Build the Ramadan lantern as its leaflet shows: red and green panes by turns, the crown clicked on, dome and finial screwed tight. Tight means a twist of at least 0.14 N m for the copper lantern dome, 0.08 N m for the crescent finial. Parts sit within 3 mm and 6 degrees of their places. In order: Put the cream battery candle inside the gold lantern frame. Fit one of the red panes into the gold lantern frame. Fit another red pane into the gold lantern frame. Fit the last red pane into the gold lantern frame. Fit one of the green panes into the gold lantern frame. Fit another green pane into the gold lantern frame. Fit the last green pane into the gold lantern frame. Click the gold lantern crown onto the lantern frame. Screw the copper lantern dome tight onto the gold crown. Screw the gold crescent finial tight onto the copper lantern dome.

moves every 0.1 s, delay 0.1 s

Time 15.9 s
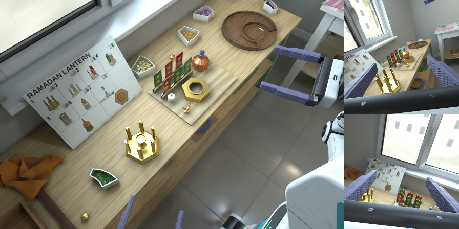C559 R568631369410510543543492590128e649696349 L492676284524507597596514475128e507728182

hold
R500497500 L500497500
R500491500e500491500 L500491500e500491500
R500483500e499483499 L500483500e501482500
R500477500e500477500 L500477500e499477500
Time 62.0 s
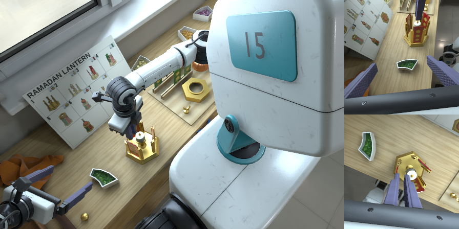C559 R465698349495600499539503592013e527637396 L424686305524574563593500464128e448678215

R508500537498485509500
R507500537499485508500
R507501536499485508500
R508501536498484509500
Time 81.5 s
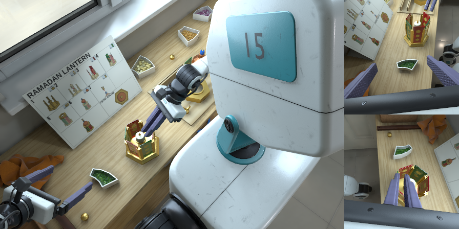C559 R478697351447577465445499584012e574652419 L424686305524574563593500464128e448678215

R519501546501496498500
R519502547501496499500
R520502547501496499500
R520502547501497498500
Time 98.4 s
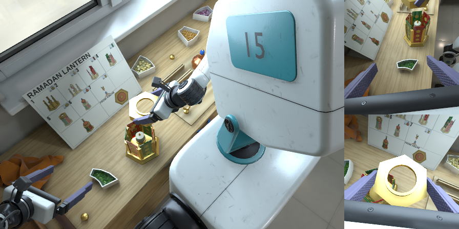C559 R474693370442576528543500590120e553637415 L424686305524574562593500464128e448678215

R487510469500502500500
R492516482500501501500
R497512493
hold
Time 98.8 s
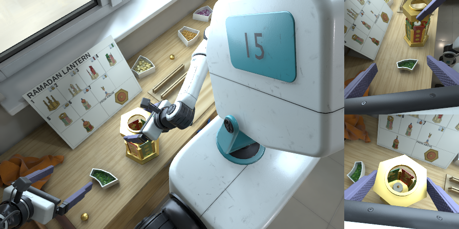C559 R468697356443576530546500589120e536641405 L424686305524574563593500464128e448678215

hold
R501508500
R502515499
R501517499
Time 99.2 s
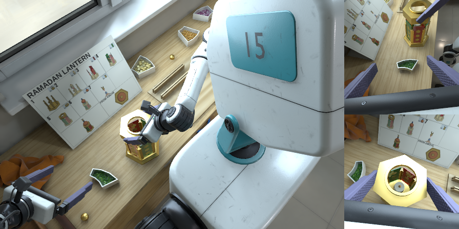C559 R468700356443576529546500589120e536643405 L424686305524574563593500464128e448678215

R500514500
R500513500e498503497
R501512500500501500500e498502498
R500507500e499502499
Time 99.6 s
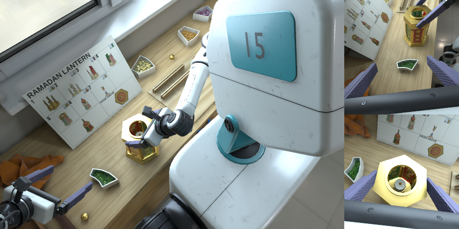C559 R468707356443576530546500589120e536646404 L424686305524574563593500464128e448678215

Re501502501
hold
hold
R500500500
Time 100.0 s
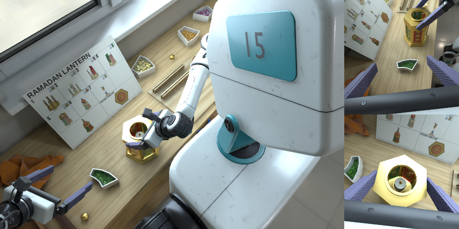C559 R468708356443576530547500588120e536647404 L424686305524574563593500464128e448678215

R500501501
R500502500
R500503500
R500504500
R500504500
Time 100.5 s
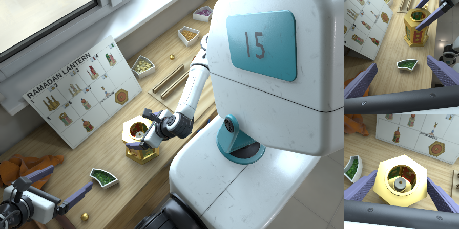C559 R468709356443576530547500588120e536647404 L424686305524574563593500464128e448678215

R500502500500500499500
hold
hold
R500501500
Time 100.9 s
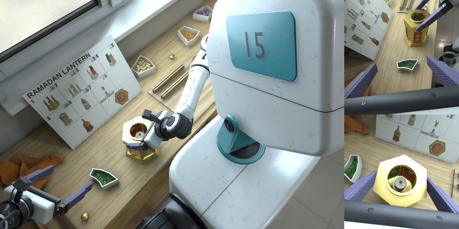C559 R468710356443577530547500588120e536648404 L424686305524574563593500464128e448678215

R500503500
R500505500
R501506500
hold
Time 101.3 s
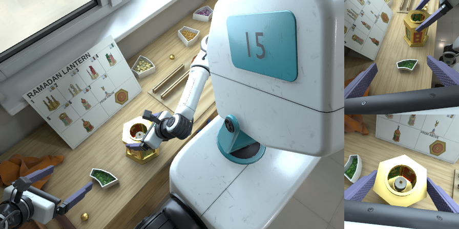C559 R468711356443576530547500588120e536648404 L424686305524574563593500464128e448678215

hold
R501502500
R501499500
R501498500
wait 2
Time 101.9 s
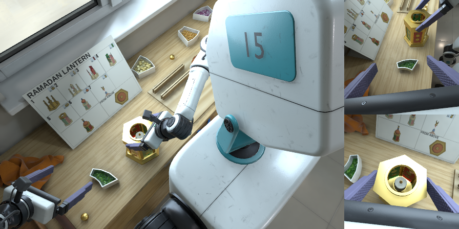C559 R468711356443576530547500588120e536648404 L424686305524574563593500464128e448678215

R501498500500500500515
hold
hold
hold
R500494500 L505503506501503499500
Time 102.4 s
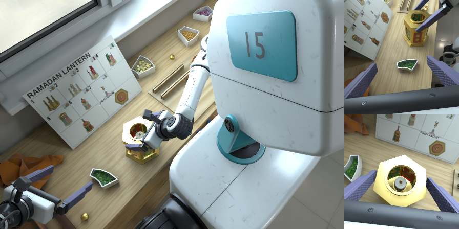C559 R468710356443576530547500588128e536648404 L424686305524574563593500464128e448678215

R500482500 L513507518503507497500
R502470504500498499497 L520510527506511495500
R506462511501495497500 L524512531507514494500
R512468521502491496492 L525513533507515494500
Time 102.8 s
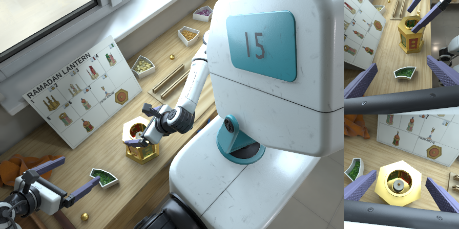C559 R469699358443577529544499590125e539641407 L432690315539568563586497449128e445681221

R518485530502487494500 L525513533508514494500e496518529
R521498536503485493494e556486526 L525513533508514494500e499520532
R522502537503484493500e559489522 L525512532508514494500e499518534
R523503537503484493494e560492516 L524512531507514494500e500516536
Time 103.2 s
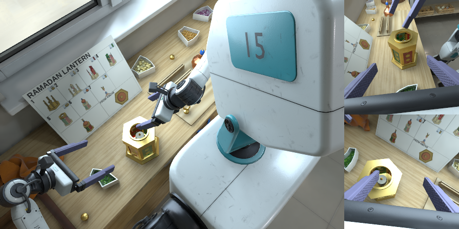C559 R477695371445581521526493596114e555636415 L441695328556557560574497433128e444687231

R523504537503484493500 L524513531507514494500
R523503538503484493494 L523512530507513495500
R523503538503484492500 L521512527507512495500
R523503537503484493495 L516508520505509496500
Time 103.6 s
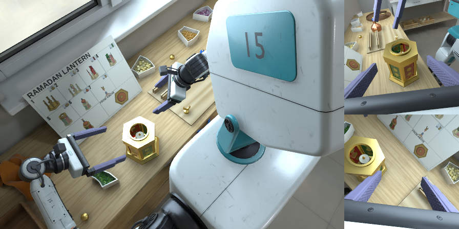C559 R487696387450586512501487599102e580633421 L452701342573546551558499419128e444693247

R523503538503483493500 L507504509
R524503538504483493494
R523503537504484493500e522497495
R523503538503484492494 L500500500
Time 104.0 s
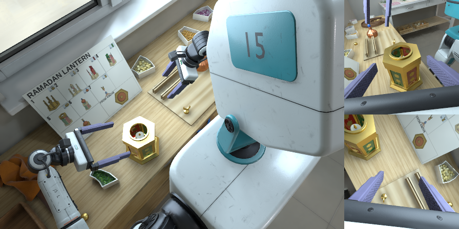C559 R497698403457590504475484595091e597633420 L455702345577542548553500415128e445694254

R523503538503483492500
R524503538504483493494
R524503538504484493500
R524503539504484492495
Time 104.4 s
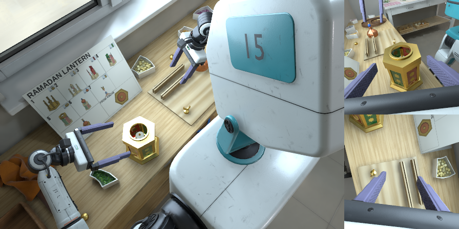C559 R507699420466594498450484585079e604633418 L455702345577542549554500416128e445695254

R524503539503484492500
R524503539503484493494e496496501
R524503539504483493500
R524502539504483492494
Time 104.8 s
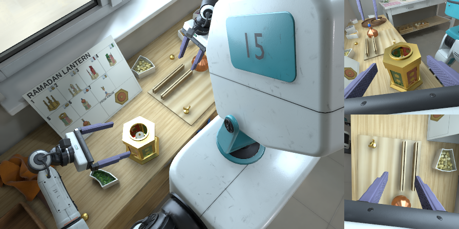C559 R517700438477597496429487570069e605633418 L455702345577542549554500416128e445695254

R524503539504484492500
R524503539504484493494
R524502539504484493500
R524503539504484493495
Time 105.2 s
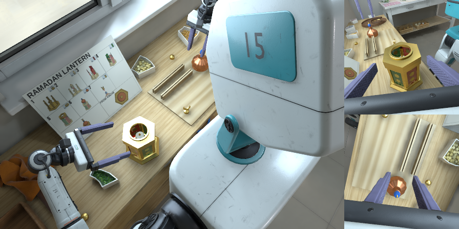C559 R528701455489599496413492549057e601633419 L455702345577542549554500416128e445694254

R524507540504484492500
R519514533503486493500
R511521520502492496500
R505520509502496498500
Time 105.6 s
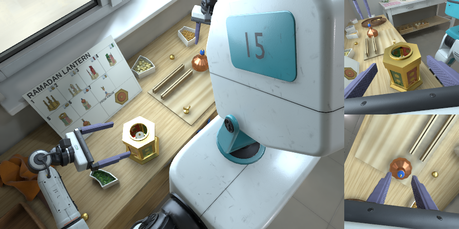C559 R537705470499600498404500529052e594634420 L455702345577542549554500416128e445694254

R502510503
R500502501501500500503
hold
hold
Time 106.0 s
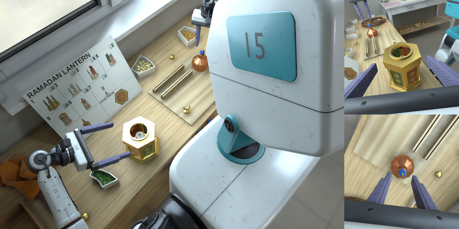C559 R538710471500600500404500528052e592636420 L455702345577542549554500416128e445694254

hold
R500500500500500500497
hold
hold
R499511499500500500506 L507504505500501500500
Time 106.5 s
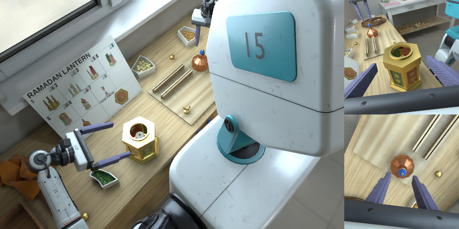C559 R538709471500600500404500528055e593636420 L455702345577542549554500416128e445694254

R499521499 L516508510
R500522500 L522511514
R500518500 L523513514
R499516500 L524514514
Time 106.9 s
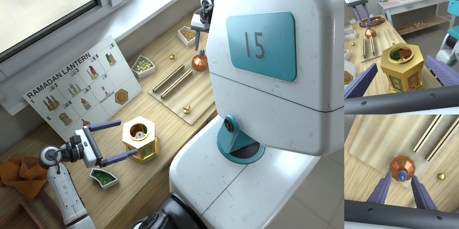C559 R537717471500600500404500528051e592638421 L462706350577542548553500415128e447697255

R499516500e497502500 L524513515
R500515500 L522512514e513509508
R501514500 L519510511
R500509500 L512506507
